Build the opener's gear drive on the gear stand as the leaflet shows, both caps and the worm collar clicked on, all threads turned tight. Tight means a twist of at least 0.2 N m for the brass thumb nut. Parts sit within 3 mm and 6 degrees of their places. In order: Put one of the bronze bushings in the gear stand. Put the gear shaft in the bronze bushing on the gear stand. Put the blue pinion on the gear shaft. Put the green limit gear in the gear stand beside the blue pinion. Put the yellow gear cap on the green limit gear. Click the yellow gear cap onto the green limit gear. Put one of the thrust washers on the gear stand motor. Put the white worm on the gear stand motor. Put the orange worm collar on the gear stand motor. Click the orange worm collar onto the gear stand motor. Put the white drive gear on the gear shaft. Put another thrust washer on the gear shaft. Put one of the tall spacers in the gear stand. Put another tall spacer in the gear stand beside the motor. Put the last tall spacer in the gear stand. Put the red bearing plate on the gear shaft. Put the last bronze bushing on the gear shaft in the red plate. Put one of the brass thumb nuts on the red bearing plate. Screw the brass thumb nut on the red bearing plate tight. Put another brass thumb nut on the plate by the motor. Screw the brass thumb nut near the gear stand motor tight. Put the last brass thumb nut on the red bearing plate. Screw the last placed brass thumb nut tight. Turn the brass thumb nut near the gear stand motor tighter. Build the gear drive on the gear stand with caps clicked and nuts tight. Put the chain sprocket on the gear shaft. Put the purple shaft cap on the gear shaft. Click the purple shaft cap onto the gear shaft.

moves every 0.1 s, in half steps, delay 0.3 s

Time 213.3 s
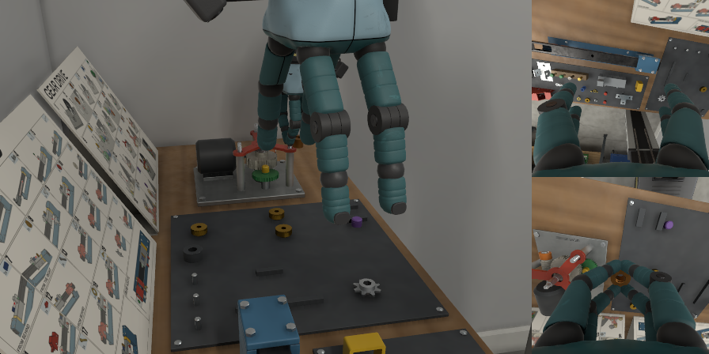C523 R509573474500600500539500408000t519495631i519507632m481506631r481495632e551478524 L508534334500600500470500595112t519566631i519434631m481434631r481566631e573490295

R447490589501470502500
R464500561501478502500
R478508539503486501500
R491510518
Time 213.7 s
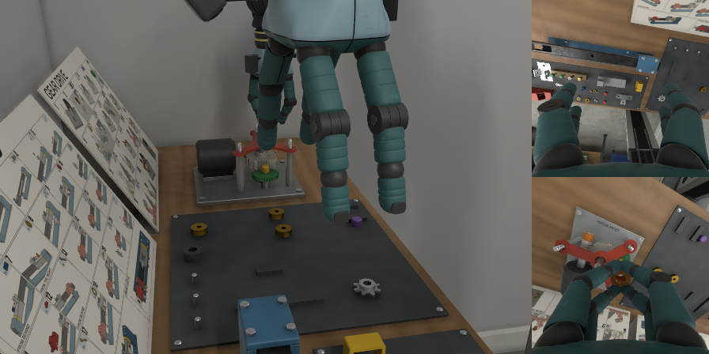C523 R498571492500600499559500419000t519495631i519507632m481506631r481495632e553473525 L508534334500600500470500595112t519566631i519434631m481434631r481566631e573490295

hold
hold
hold
hold
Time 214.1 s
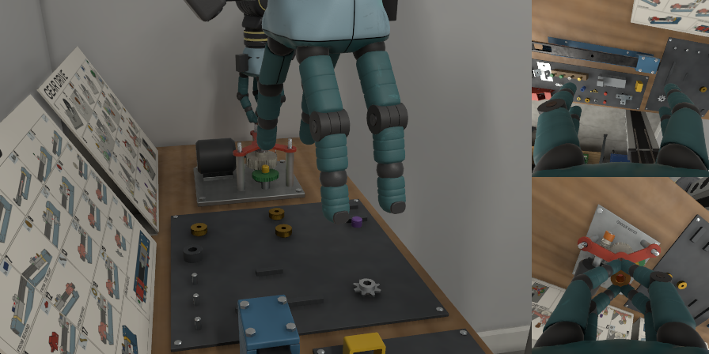C523 R495573497500600500564500423000t519495631i519507632m481506631r481495632e552474525 L508534334500600500470500595112t519566631i519434631m481434631r481566631e573490295

hold
hold
R503496498
R502496496498500501500
hold
R503498498
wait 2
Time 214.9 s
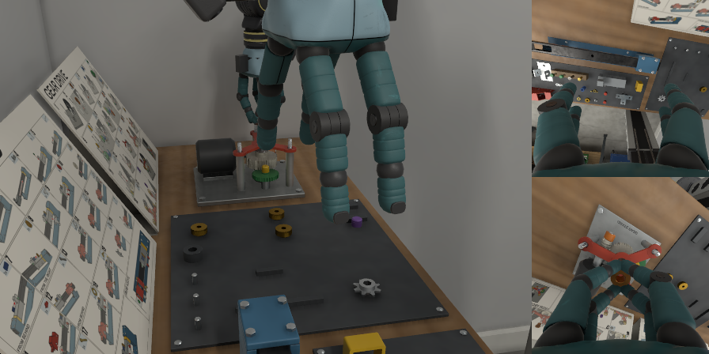C523 R495572497500600500564500423000t519495631i519507632m481506631r481495632e552474525 L508534334500600500470500595112t519566631i519434631m481434631r481566631e573490295

hold
R504510499
R504522499
R504528499
R503526498
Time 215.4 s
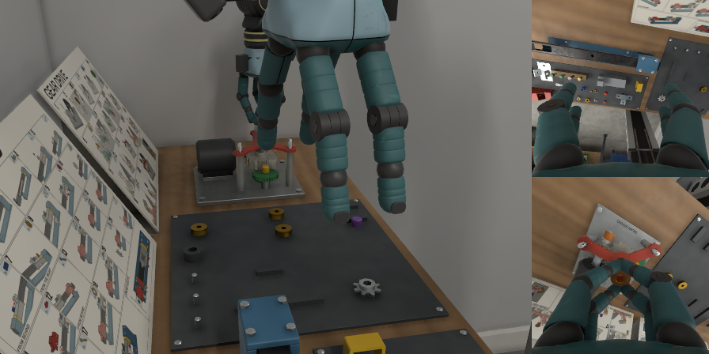C523 R495573497500600500564500423000t519495631i519507632m481506631r481495632e552474525 L508534334500600500470500595112t519566631i519434631m481434631r481566631e573490295

R503530498
R503534498
R504534499
R504528499
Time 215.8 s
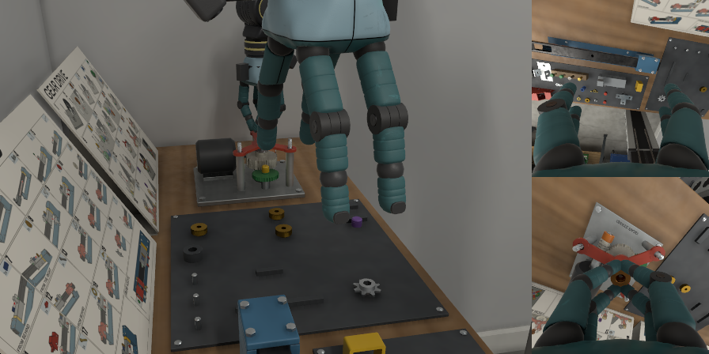C523 R496578497500600500564500423000t519495631i519507632m481506631r481495632e551477525 L508534334500600500470500595112t519566631i519434631m481434631r481566631e573490295

R503516498
hold
hold
hold
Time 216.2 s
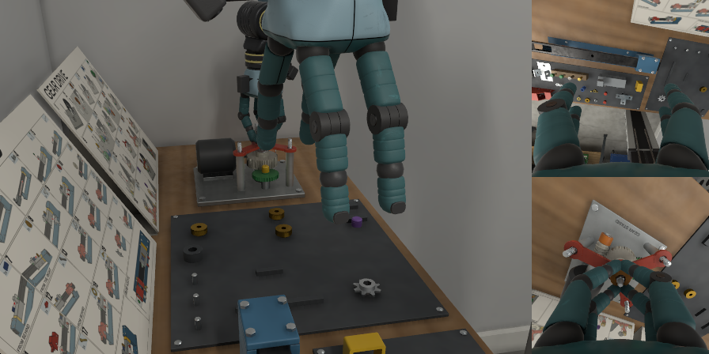C523 R496583497500600500564500423000t519495631i519506632m481506631r481495631e550481524 L508534334500600500470500595112t519566631i519434631m481434631r481566631e573490295

Rt500509496r500514493
Rt500504497i500491495m500491495r500508495
Rt500496499i500501498m500501498r500498498
Rt500491500i500507500m500507500r500491500
Ri500508500m500508500r500491500
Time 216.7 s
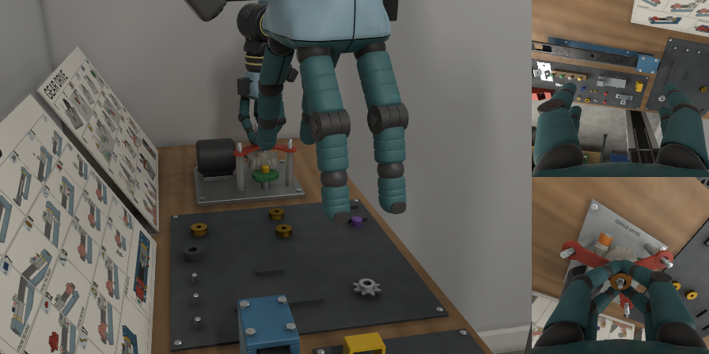C523 R496583497500600500564500423000t519495631i519506632m481506631r481495631e550481524 L508534334500600500470500595112t519566631i519434631m481434631r481566631e573490295

Rt500494501
hold
hold
hold
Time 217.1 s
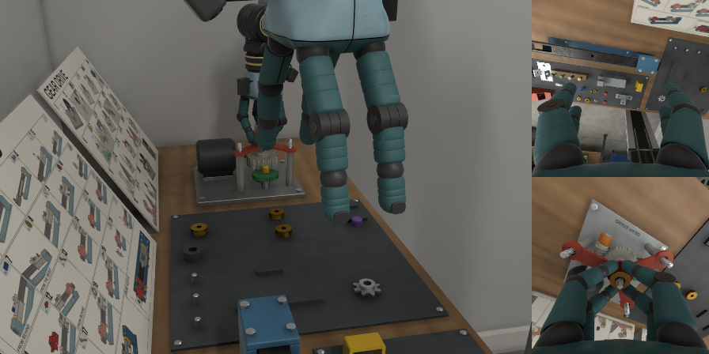C523 R496583497500600500564500423009t519487631i519512631m481512631r481488631e550481524 L508534334500600500470500595112t519566631i519434631m481434631r481566631e573490295

hold
R502494499
R502488499
R501488497
hold
R502496499
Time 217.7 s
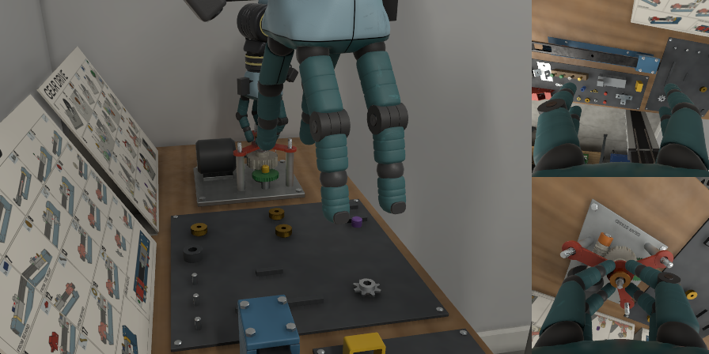C523 R496583497500600500564500423012t519486631i519514631m481514631r481485631e550481524 L508534334500600500470500595112t519566631i519434631m481434631r481566631e573490295

hold
hold
hold
Rt500505500i500495500m500496500r500505500
hold
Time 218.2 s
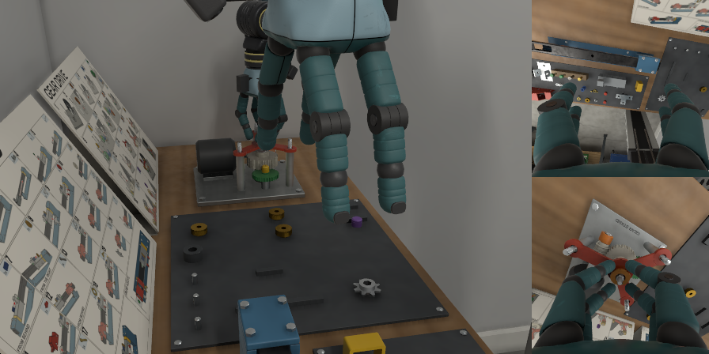C523 R495582497500600500564500423012t519486631i519514631m481514631r481485631e551480524 L508534334500600500470500595112t519566631i519434631m481434631r481566631e573490295

Rt500506500i500495500m500496500r500505500
Rt500506500i500495500m500496500r500505500
Rt500506500i500495500m500496500r500505500
Ri500494500m500495500r500505500
Rm500495500r500505500
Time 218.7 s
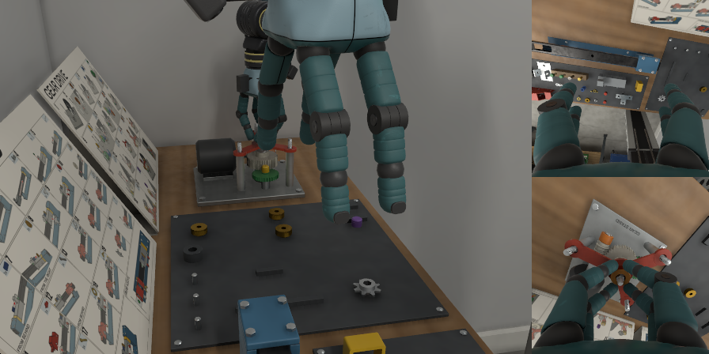C523 R495582497500600500564500423002t519492631i519510631m481511631r481490631e551480524 L508534334500600500470500595112t519566631i519434631m481434631r481566631e573490295

Ri500497499m500497500r500502499
Rt500505498i500493497m500496498r500505498
Rt500506497i500491496m500493497r500508496
Rt500508496i500487494m500490495r500511495
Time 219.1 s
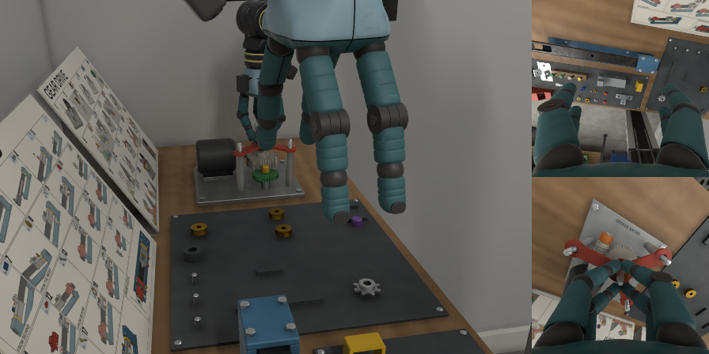C523 R495582497500600500564500423000t519495632i519507632m481507631r481494631e551480524 L508534334500600500470500595112t519566631i519434631m481434631r481566631e573490295

Rt500508496i500487494m500490495r500511495
Rt500508496i500486493m500489494r500512494
Rt500506497i500489495m500492496r500509496
Rt500503498i500494497m500497498r500504498
hold
Rt500503498
hold
Ri500495497
Rt500503498
Rr500503498
Rt500502499
Ri500495498m500497498
hold
Rm500497499
hold
Ri500496498
hold
R502502499
R502504499t500502499
R502504499
R504504499
hold
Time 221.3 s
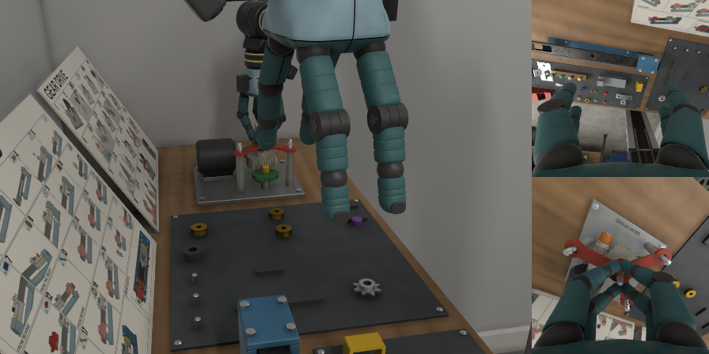C523 R495582497500600500564500423000t519494631i519507631m481508630r481494630e550481524 L508534334500600500470500595112t519566631i519434631m481434631r481566631e573490295

hold
R502498499
hold
hold
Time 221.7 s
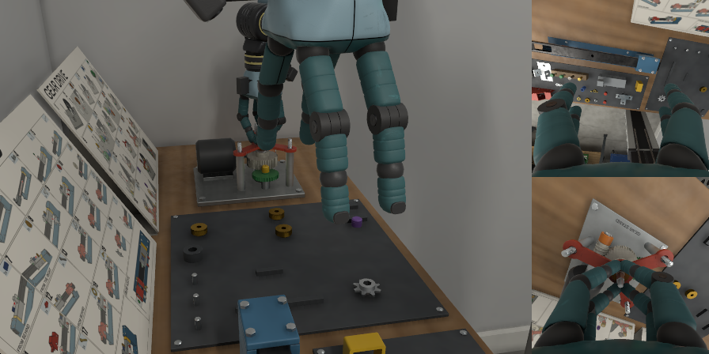C523 R495583497500600500564500423000t519494631i519507631m481508630r481494630e550481524 L508534334500600500470500595112t519566631i519434631m481434631r481566631e573490295

Rt500501499i500498499m500498499r500502499
Rt500496500i500503500m500502500r500497500
Rt500490500i500509500m500507500r500491500
Rt500489501i500510501m500508501r500490501
Rt500492501r500492501
Rt500497500i500504500
Ri500501500m500501500r500499500
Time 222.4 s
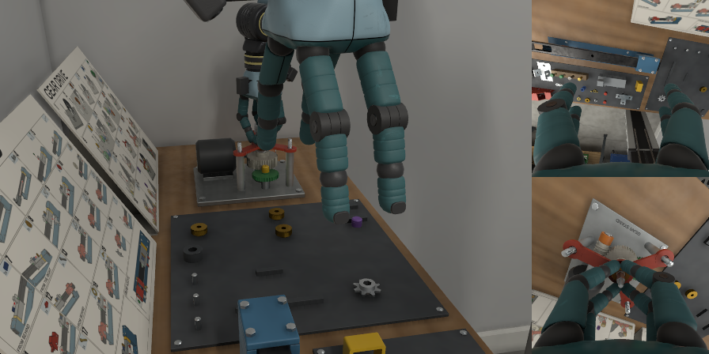C523 R495583497500600500564500423007t519488631i519511631m481511630r481490630e550481524 L508534334500600500470500595112t519566631i519434631m481434631r481566631e573490295

Rt500501500i500499500
Ri500499500
Rt500501500
Rt500501500i500499500
Rt500501500
R503494498500498500500t500494500i500506500m500507500r500493500
R503478498500496500500t500490500i500510500m500510500r500490500
R504458495500492500500
R505438487500482500500m500506500r500494500
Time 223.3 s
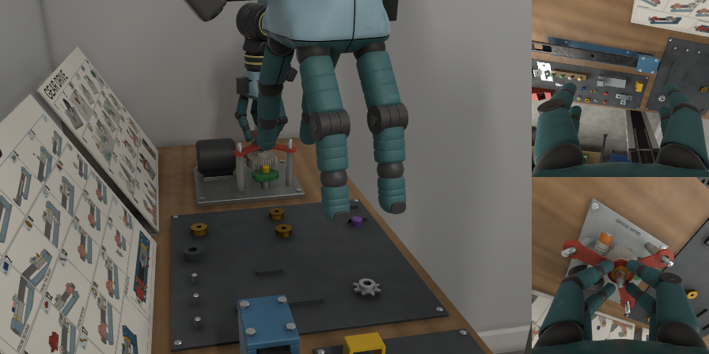C523 R495583497500600500564500423015t519484631i519515631m481515631r481485631e550481524 L508534334500600500470500595112t519566631i519434631m481434631r481566631e573490295

R509432467500474500500
R513450441500464500500
R513478416500460500500
R514506403499456498500
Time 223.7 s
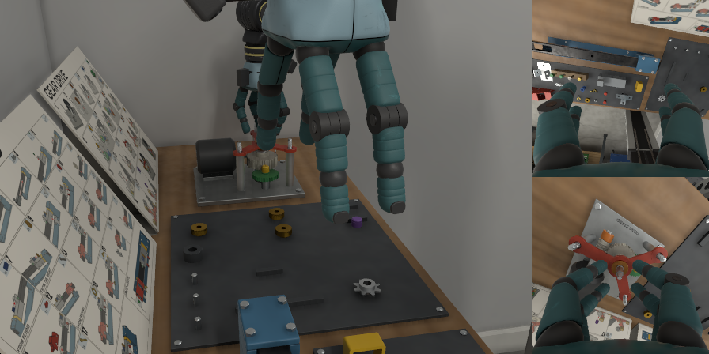C523 R496576495499600500569500427034t519475631i519525631m481525631r481475631e552476525 L508534334500600500470500595112t519566631i519434631m481434631r481566631e573490295

R513524402500456500500
R517536407500456500500
R517544411500456500500
R518552416500456500500e473576467
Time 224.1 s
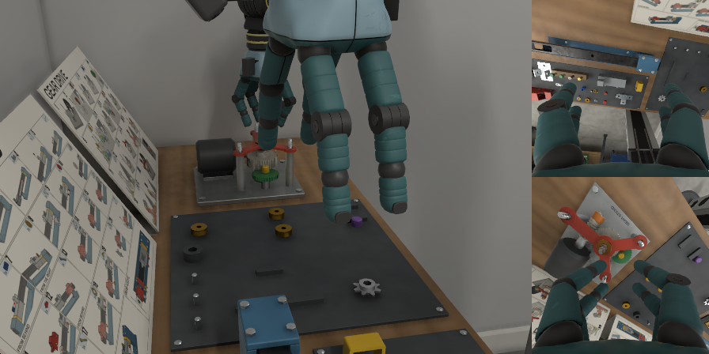C523 R497573482500600500584500445035t519474631i519525631m481525631r481475631e549482523 L508534334500600500470500595112t519566631i519434631m481434631r481566631e573490295

R516558417500456500500e470576460
R516562419500456500500
R515566422500458500500
R513564431501464502500
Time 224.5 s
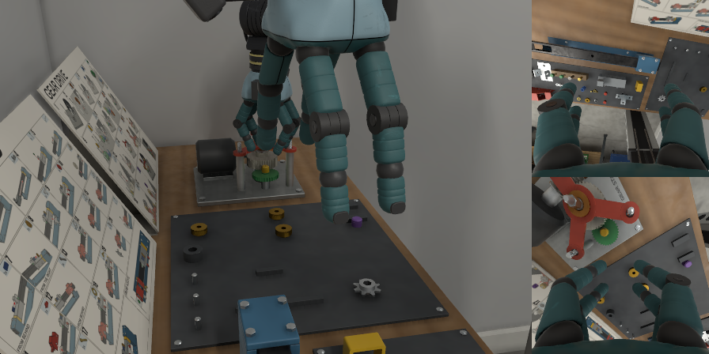C523 R499581468500600500595500468035t519474631i519525631m481525631r481475631e545494518 L508534334500600500470500595112t519566631i519434631m481434631r481566631e573490295

R513558441499470503500
R511546459499478503500
R509536474498486501500
R505522489
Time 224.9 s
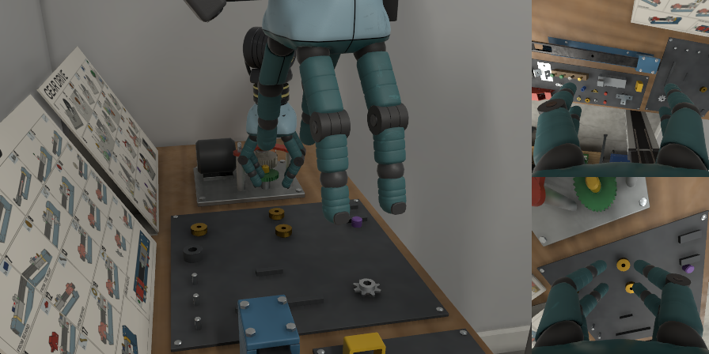C523 R501592455501600500600499491035t519474631i519525631m481525631r481475631e541506511 L508534334500600500470500595112t519566631i519434631m481434631r481566631e573490295

R504510495
R502502499500498500500
hold
hold
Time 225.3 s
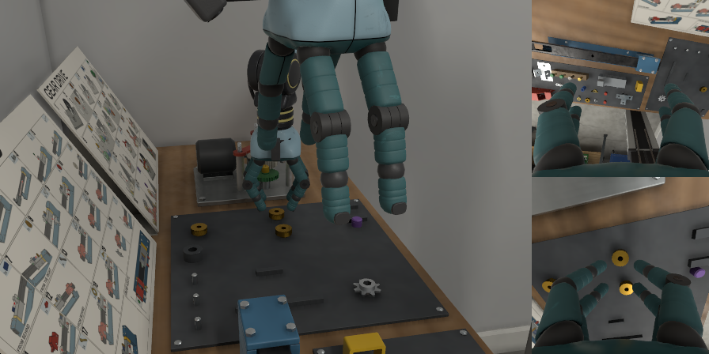C523 R502598451500600500600500499035t519474631i519525631m481525631r481475631e541509508 L508534334500600500470500595112t519566631i519434631m481434631r481566631e573490295

hold
R503516501
R503532501
R504538499
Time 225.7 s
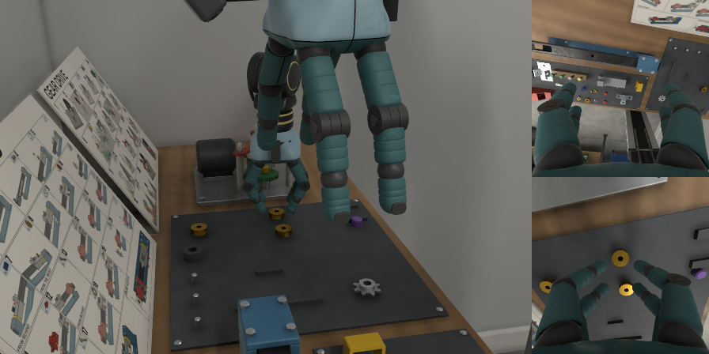C523 R502598450501600500600499500035t519474631i519525631m481525631r481475631e541510508 L508534334500600500470500595112t519566631i519434631m481434631r481566631e573490295

R503534498
R503522501
hold
hold
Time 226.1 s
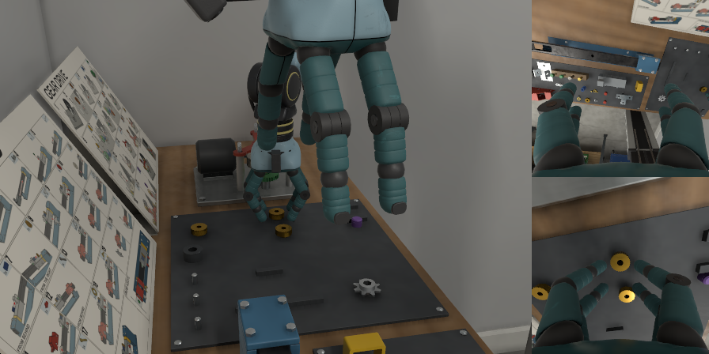C523 R502604450501600500600499500035t519474631i519525631m481525631r481475631e541512506 L508534334500600500470500595112t519566631i519434631m481434631r481566631e573490295

hold
R502498499
hold
Rt500505500i500494500m500495500r500505500
hold
Rt500505500m500495500r500505500
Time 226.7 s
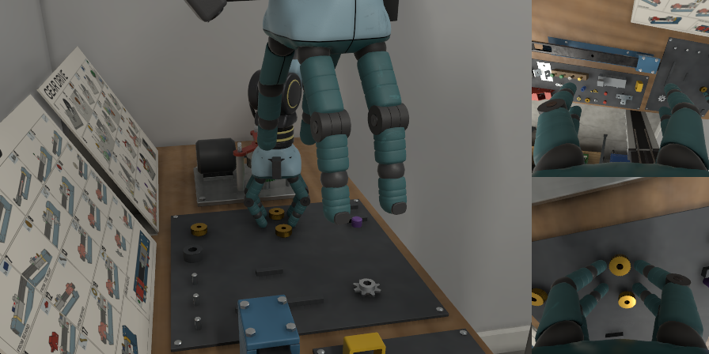C523 R502605450501600500600499500035t519474631i519525631m481525631r481475631e541513505 L508534334500600500470500595112t519566631i519434631m481434631r481566631e573490295

Rt500501500i500498500m500499500r500501500
Rt500504499i500494498m500494498r500506498
Rt500507498i500489496m500490497r500510497
Rt500505499i500492498m500493498r500507498
Rt500505499i500492498m500495499r500505499
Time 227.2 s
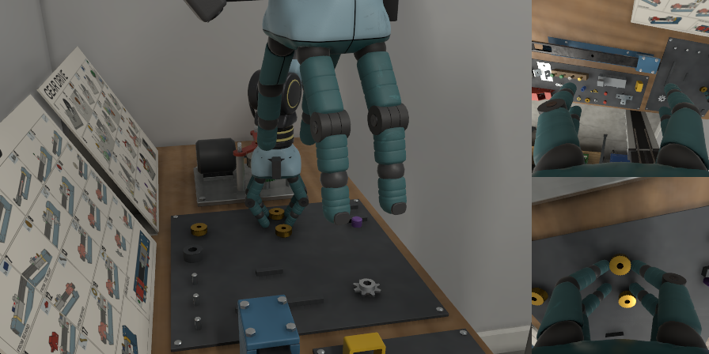C523 R502605450501600500600499500026t519479631i519521631m481521631r481479631e541513505 L508534334500600500470500595112t519566631i519434631m481434631r481566631e573490295

hold
hold
R503480501501498502500t500506498i500491497
R504456502501494502500m500499499
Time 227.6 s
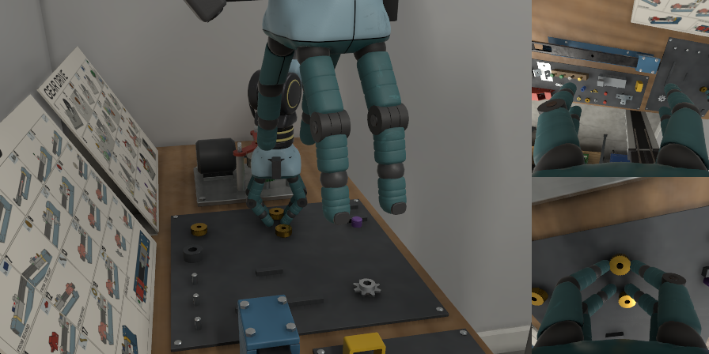C523 R502605450501600500600499500023t519480631i519519631m481513629r481487629e541513505 L508534334500600500470500595112t519566631i519434631m481434631r481566631e573490295

R504430507500488500500r500501499
R508414516500480500500i500490497m500498499r500502499
R515404536500470500500t500507498i500488496m500497499r500503499
R520402559500464500500t500508498i500487496m500496499r500504499
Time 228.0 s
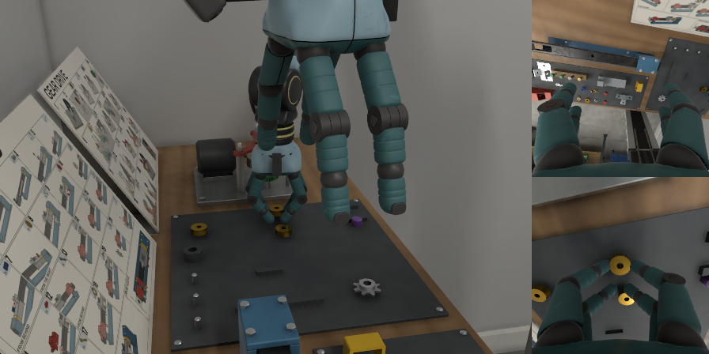C523 R502601451500600500600500502023t519480631i519519631m481512629r481488629e541510508 L508534334500600500470500595112t519566631i519434631m481434631r481566631e573490295

R525408580500460500500r500504499
R529420594499458498500t500508497
R532438604501460497500t500507498i500488496m500499500r500501500
R530456608501462497500t500506498i500490497m500502501r500498501
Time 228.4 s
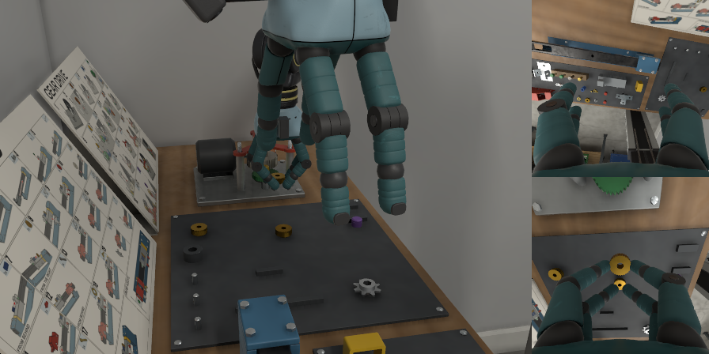C523 R504585457499600500598501519022t519481631i519519631m481509628r481491628e544496517 L508534334500600500470500595112t519566631i519434631m481434631r481566631e573490295

R527476600502468499500t500505498i500491497m500503501r500496501
R522492586502476499500m500504501r500496501
R517506561502484499500t500504499i500492498r500496501
R510514537502490499500t500506498i500489496m500499499r500501499
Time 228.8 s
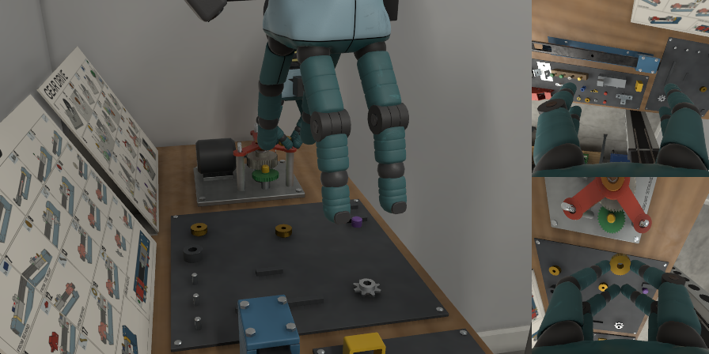C523 R509575474500600500592501540022t519481631i519519631m481509628r481492628e552477525 L508534334500600500470500595112t519566631i519434631m481434631r481566631e573490295

R507512517t500508498i500487496m500496499r500504499
Ri500487495
Rt500509498i500486496m500496499r500504499
Ri500486495
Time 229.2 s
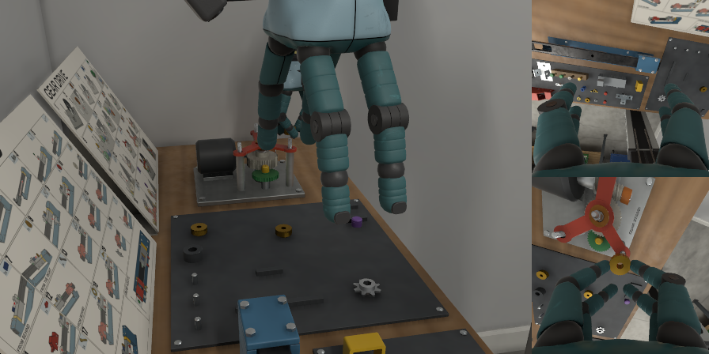C523 R511577484500600500587500549023t519480631i519519631m481511628r481489628e554473525 L508534334500600500470500595112t519566631i519434631m481434631r481566631e573490295

Rt500508498i500487496m500499500r500501500
Rt500506498i500489497m500502501r500498501
R503502498t500504499i500493498m500506502r500495502
R503510498t500503499i500494498m500507502r500493502
R504516499i500495499m500507502r500493502
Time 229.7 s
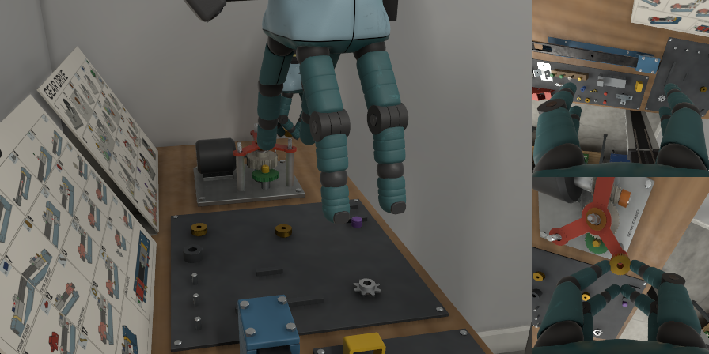C523 R512577485500600500587500549022t519481631i519519631m481507627r481492627e554473525 L508534334500600500470500595112t519566631i519434631m481434631r481566631e573490295

R504518499t500503499
R503520498t500506498i500491497m500499499r500501499
R502520499t500508497i500486495m500493497r500507497
R502516499t500509497i500485495m500492497r500508497
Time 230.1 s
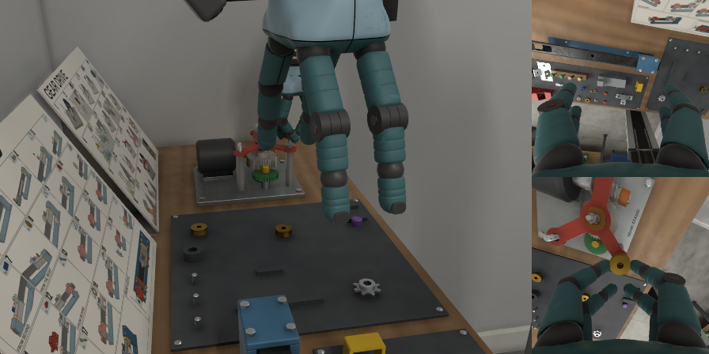C523 R512579485500600501587499549023t519480631i519520631m481514629r481486630e553474525 L508534334500600500470500595112t519566631i519434631m481434631r481566631e573490295

R503508501498500501500m500493498r500507498
hold
Rm500499500r500501500
Rt500508498i500487495
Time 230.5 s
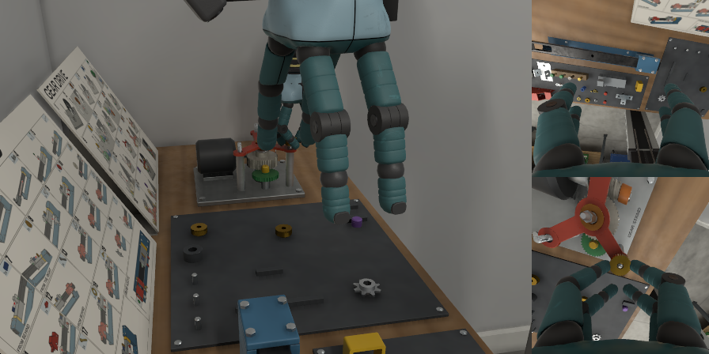C523 R512582484500600500587499549022t519481630i519519631m481509627r481491627e552476525 L508534334500600500470500595112t519566631i519434631m481434631r481566631e573490295

Rt500507498i500488496m500501500r500499500
R501502502500504500500t500506499i500490497m500503501r500497501
R499502498500522500500
R493502497500548500500
R489502498500584500500
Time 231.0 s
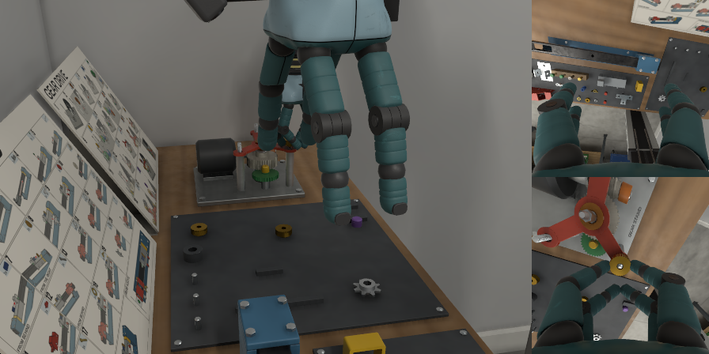C523 R512582484500600500587500549022t519481631i519519631m481508627r481492627e553476525 L508534333500600500470500595112t519566631i519434631m481434631r481566631e573490295

R484502498500614500500i500491497
R481502501500632500500m500501501r500499501
R479502505500640500500t500506499i500492498m500502501r500498501
R482502510498644501500
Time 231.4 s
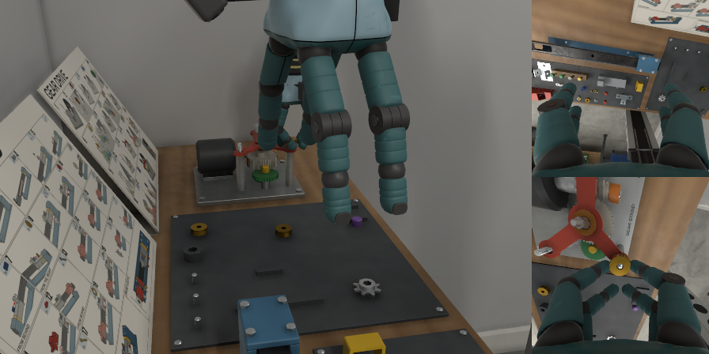C523 R510582484500600500599500511023t518480631i519519631m481510628r481490628e552478525 L508534333500600500470500595112t519566631i519434631m481434631r481566631e573490295

R485502513498644501500t500505498
R487502516498644501500i500493498m500502500r500498500
R491502518500644500500t500504499i500495499m500503501r500497501
R495500521500644500500t500505499i500493498m500501500r500499500
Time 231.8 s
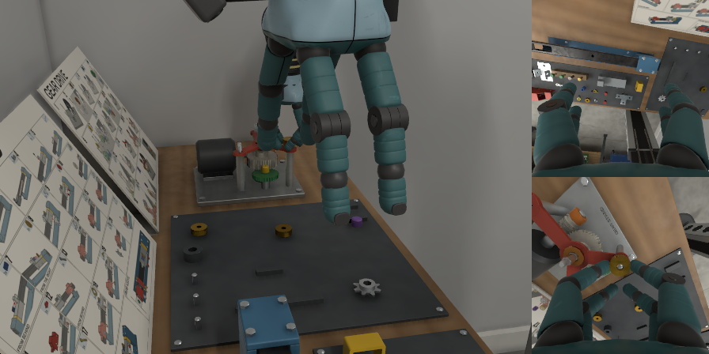C523 R507582485500600500583500444023t518480631i519519631m481511629r481489629e551479524 L508534333500600500470500595112t519566631i519434631m481434631r481566631e573490295

R500500522500644500500t500508498i500488497m500496499r500504499
R504500524498644501500t501510497i500486495m500493497r500507497
R510500522498644501500
R513500520500644500500i499487496m500497499r500503499
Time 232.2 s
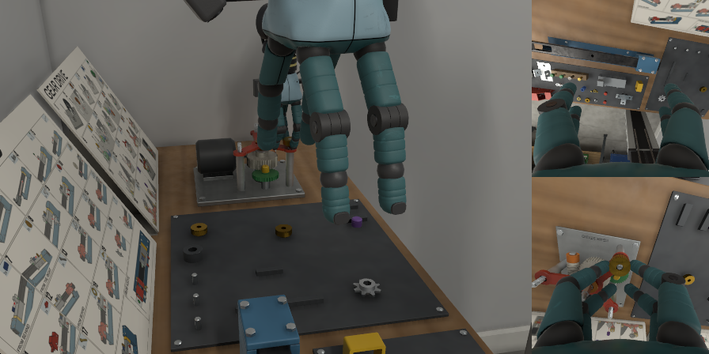C523 R505582488500600500514500401023t518480631i519519631m481513629r481487629e551478525 L508534334500600500470500595112t519566631i519434631m481434631r481566631e573490295

R518500517500642500500t500507498i499489497m500501501r500499501
R521500513500642500500i499490497m500503501r500497501
R523500509500642500500t500506498i499491497m500503501r500497501
R525500505500642500500t500505499i499492498m500504501r500496501
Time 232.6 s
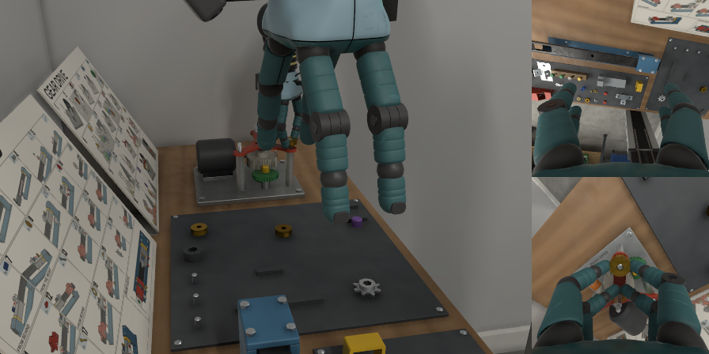C523 R506583492500600500436500423022t519481631i519519631m481508627r481492627e552476525 L508534334500600500470500595112t519566631i519434631m481434631r481566631e573490295

R524500500500642500500i499492498m500503501
R525500495500644500500i499491498m500501501r500499501
R523500492500644500500t500506498i499490497m500499500r500501500
R520500487500642500500i499489497
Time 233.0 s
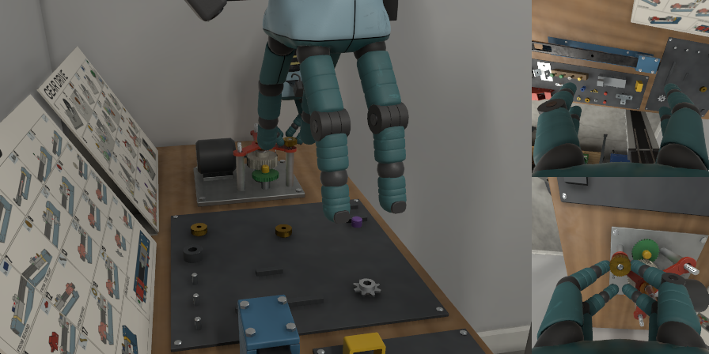C523 R509583493500600500400500494023t518481631i519519631m481511628r481489628e553473525 L508534334500600500470500595112t519566631i519434631m481434631r481566631e573490295

R518500483500642500500i499490497
R514500481500642500500i499491497m500501500r500499500
R512500478500642500500i499492497
R506500477500642500500t501505499i499492498
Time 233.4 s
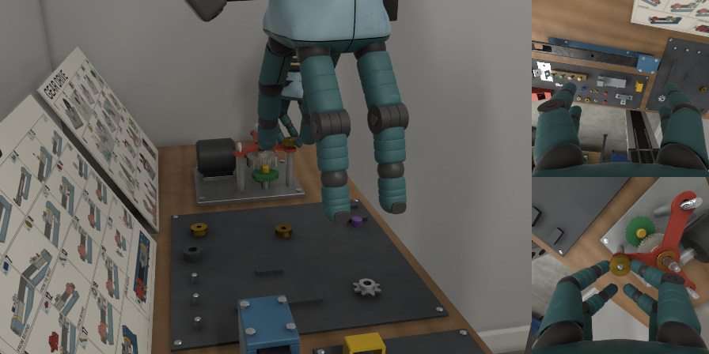C523 R513583492500600500428500570023t518481631i519519631m481511629r481489629e554472525 L508534334500600500470500595112t519566631i519434631m481434631r481566631e573490295

R502500477500636500500t501506499i499491497m500499500r500501500
R502500484500598500500t501507498i499488496m500497499r500503499
Rt500508498i499487496m500496499r500504499
R501500497t500507498i499489497m500498500r500502500
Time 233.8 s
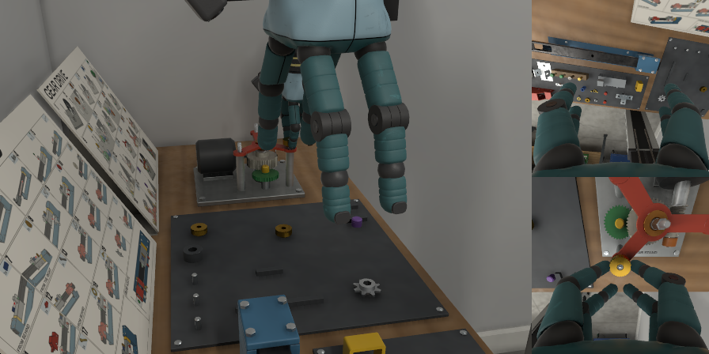C523 R514583488500600500502500600023t518481631i519519631m481512629r481488629e554474525 L508534334500600500470500595112t519566631i519434631m481434631r481566631e573490295

R502500499t500505499i499492498m500502501r500498501
Rt500504499i499494499m500505502r500495502
Ri499494498r500495501
R503500501500492500500t500502499i499497499m500501500r500499500
